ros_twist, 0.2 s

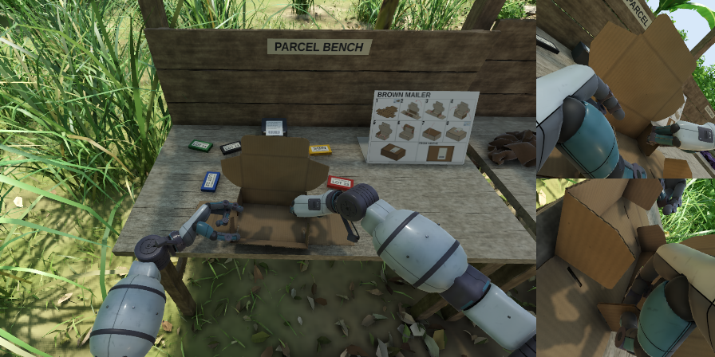R 669 -130 47, 61 -5 -79, 7 100 -2, 0, tips 24 47 132, 28 65 135, 9 56 79. L 581 101 90, -2 -99 -17, -99 4 -16, 48, tips 21 -11 154, 21 -105 154, 9 -54 93. Base. Head 0 46. Camera 114 0 765, 70 0 -72, 0 -100 0

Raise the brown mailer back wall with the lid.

right_twist: {linear: {x: 0.000, y: 0.000, z: 0.000}, angular: {x: 0.00, y: 0.00, z: 0.00}}
right_gripper: {position: 0.000}
right_thumb: {thumb_x: 0.000, thumb_y: 0.000, thumb_z: 0.000}
right_index: {index_x: 0.000, index_y: 0.000, index_z: 0.000}
right_middle: {middle_x: 0.000, middle_y: 0.000, middle_z: 0.000}
left_twist: {linear: {x: 0.085, y: -0.006, z: 0.015}, angular: {x: 0.00, y: 0.00, z: 0.00}}
left_gripper: {position: 0.049}
left_thumb: {thumb_x: 0.000, thumb_y: 0.000, thumb_z: 0.000}
left_index: {index_x: 0.000, index_y: 0.000, index_z: 0.000}
left_middle: {middle_x: 0.000, middle_y: 0.000, middle_z: 0.000}
cmd_vel: {linear: {x: 0.000, y: 0.000}, angular: {z: 0.00}}
head: {pan: 0.00, tilt: 0.00}
